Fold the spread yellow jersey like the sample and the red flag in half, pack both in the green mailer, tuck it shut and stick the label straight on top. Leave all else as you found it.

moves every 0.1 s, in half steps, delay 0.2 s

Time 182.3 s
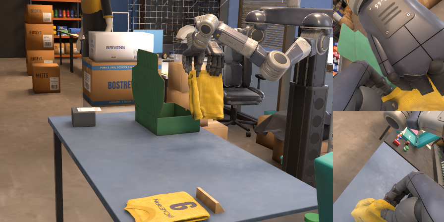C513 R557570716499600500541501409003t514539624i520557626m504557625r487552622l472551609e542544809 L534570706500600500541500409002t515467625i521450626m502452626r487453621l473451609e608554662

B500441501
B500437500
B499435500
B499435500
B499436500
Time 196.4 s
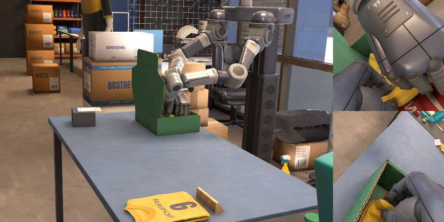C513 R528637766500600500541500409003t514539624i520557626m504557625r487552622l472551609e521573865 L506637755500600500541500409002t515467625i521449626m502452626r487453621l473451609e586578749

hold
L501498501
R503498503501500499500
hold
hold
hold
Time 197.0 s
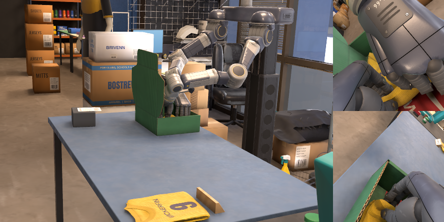C513 R529637765500600501541500409003t514539624i520557626m504557625r487552622l472551609e521573864 L506637755500600500541500409002t515467625i521449626m502452626r487453621l473451609e586578750

R500498503
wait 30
R503502503 L501502501
R501504501t505528486i500483492m501494497r500501500l500504500 L501504501t504468486i498517492m503506496r500496501l499496500
R501506501497502500500t502508496i501497497m501502499r500508500l498510500 L501506501t502487495i500500498m501494499r500492500l498487501
R501506501t501491500i501508499m500509500r501510499l500514500 L501506501t500503500i500487501m501484500r499482501l499480501
Rt501487501i500510500m500509501r500514500 L501504501t500507500i499484500m500486500r500485500l500484500
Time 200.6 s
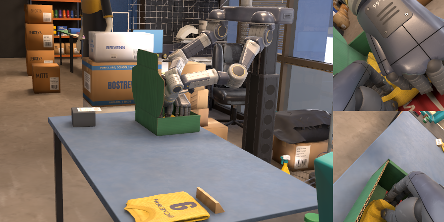C513 R529638765500600500541500409003t514539624i521557626m504557625r487553623l472553609e522574864 L506638755500600500541500409002t515467624i521449626m503451626r487451622l472449609e586578750

R501500501t501486501i500510500m500508501r500509499l500508500 L501500501501500499500t500510501i499486499m501485500r501491500l501492499
R501498501t500491501i500505500m500503501l501505500 Lt500507500r501495500l501497499
R501496501t500498500i500501500 L504496501t500502500i500498499m500497499
R503494500t500501500i500499500m500499500 L504494501t500499500i500501500m500501500
R503494500t500502500 L504494501i500502500
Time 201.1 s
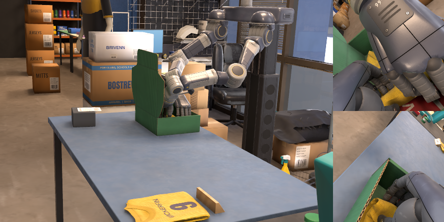C513 R529639765500600499541499409028t515525624i521568625m504568626r487567621l472568609e522574864 L506639754500600501541500409029t515475624i521431625m504431625r488435622l472431609e586577750

R503494500 L503492500t500494499i500501500m501500500r500502500l500503500
R501492501 L503492500t501488497i500504499m500502499r500503500l500504500
R503488500 L503490500t501486497i500505499
R501486499 L503486500t500492498i500504499
R503482500 L504480499t500498500i500501500r500501500l500501500e500490492
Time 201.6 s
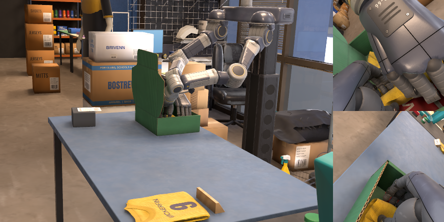C513 R529637764500600500541499409026t515527624i521567625m504567626r487568621l473569609e522573863 L506637754501600501541500409018t516466623i521434625m504433625r488436622l472433609e586577749

R503476500 L504476499t499502501r500502500l500502500e500488489
R503472500 L503472500t499504501i500499500
R501468501e489480497 L501468501m500500501l500502500
R501458504 L500458506t500503501i500499501r500501500
R499452507 L499452510t500502501
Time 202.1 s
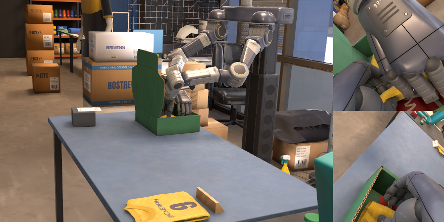C513 R529632763500600499541499409026t515527624i521567625m504567626r487568621l473569609e521571863 L507632753500600501541500409014t516464623i521436625m504434624r488437622l472436609e587576747

R497448511 L497448511t500502501
R494446517500502500500 L497446511500498500500t500506501i500499500m500499500r500494500l500494500
R494452523500514500500 L503450508501486501500
R493458530499528499500 L509458503501474501500
R493464541497532500500e475488551 L516464501501468501500
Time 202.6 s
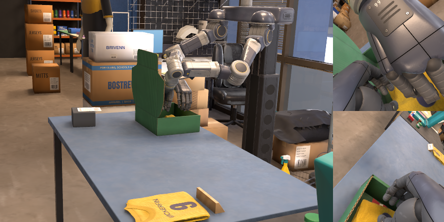C513 R528618766500600499538499408026t515527624i521567625m504567626r487568621l473569609e515565868 L506618755500600500543500410021t515470624i521434625m504434625r488436622l472434609e589574745

R490466550497532500500 L520466503501466501500e541514490
R486468557499532499500 L523468503501466501500
R485470558499534499500 L524470501501468501500
R485472558499534499500 L525472503501468501500
R485472558499532499500 L524472504500468500500
